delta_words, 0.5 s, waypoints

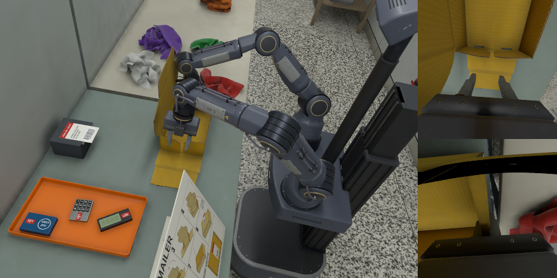R 72 934 1046, 35 94 -4, 14 -1 99, 9. L -10 854 754, -7 99 -9, 98 6 -17, 52. Base. Camera 958, 8 73 68, 99 -11 0

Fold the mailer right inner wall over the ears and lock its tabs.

R down 4 near 1 tipright 1 close 2 L left 20 down 52 near 99 tipnear 4 tipright 2 B500500500
